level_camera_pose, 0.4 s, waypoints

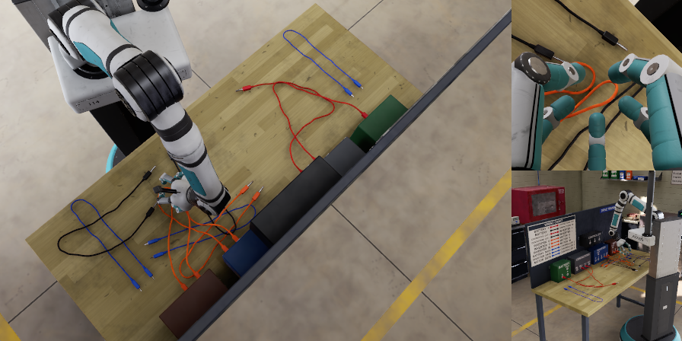R -214 1211 328, -57 76 31, 74 31 60, 46, tips 0 -31 146, 29 -9 146, 18 25 147, -18 26 147, -29 -10 146. Base. Camera 1351, 4 95 31, 100 -4 0
R446803332443576531574531560046t500500500i500500500m500500500r500500500l500500500 B500500500

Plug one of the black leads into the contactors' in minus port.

R437806328464577553593527524046
